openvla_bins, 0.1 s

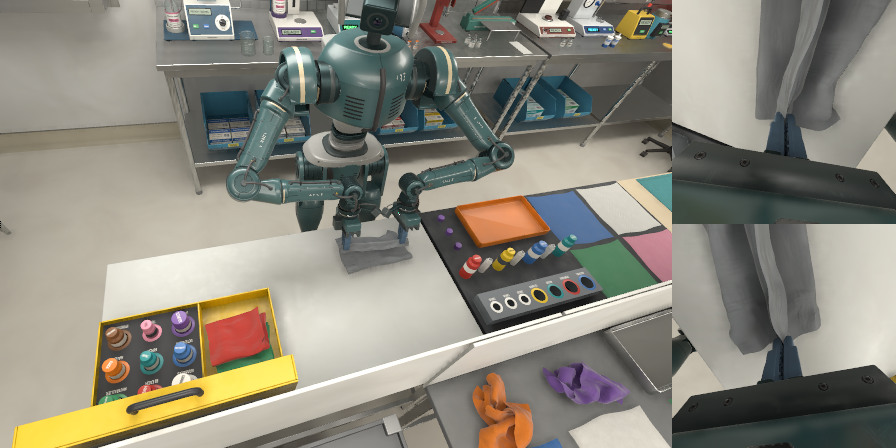R 31 69 1126, -5 81 58, 29 57 -77, 2. L 222 51 1179, -3 81 58, -28 -56 78, 2. Base. Camera 961, 13 -62 -77

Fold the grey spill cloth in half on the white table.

128 129 133 128 128 128 0 127 128 132 126 128 130 0 128 128 128
